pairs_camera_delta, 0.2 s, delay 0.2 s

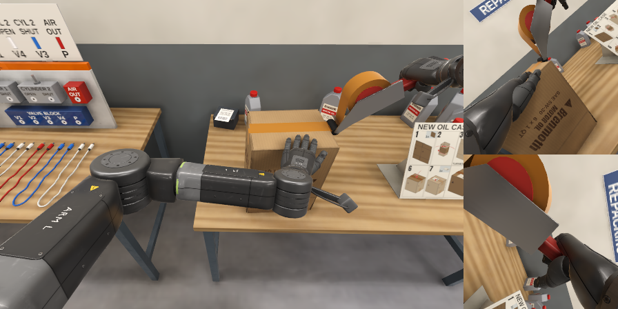R 503 -175 610, 42 31 85, -38 -79 48, 10, tips 3 15 126, 20 41 65, 5 40 65, -10 34 62, -20 33 60. L 191 53 594, 17 38 91, -35 89 -30, 30, tips 55 -104 74, 26 -143 97, 3 -153 102, -18 -144 97, -40 -123 85. Base. Head 0 43. Camera 1482, 0 -72 -69

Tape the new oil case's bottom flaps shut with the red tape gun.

R: position x=-8 y=-1 z=+1 rotation rx=-0.3 ry=-1.5 rz=+1.4 grip=-4 thumb thumb_x=+0 thumb_y=+7 thumb_z=+0 index index_x=+0 index_y=+2 index_z=-6 middle middle_x=-1 middle_y=+2 middle_z=-7 ring ring_x=-1 ring_y=+2 ring_z=-7 little little_x=+2 little_y=+2 little_z=-6 | L: position x=+0 y=+8 z=+5 rotation rx=-2.3 ry=-0.4 rz=+1.2 grip=-15 thumb thumb_x=+0 thumb_y=+0 thumb_z=+1 index index_x=+2 index_y=+5 index_z=+5 middle middle_x=+3 middle_y=+7 middle_z=+7 ring ring_x=+2 ring_y=+4 ring_z=+5 little little_x=+0 little_y=+0 little_z=+0 | base forward=+0 left=+0 turn_left=+0.0 | head pan=-0.2 tilt=+0.0
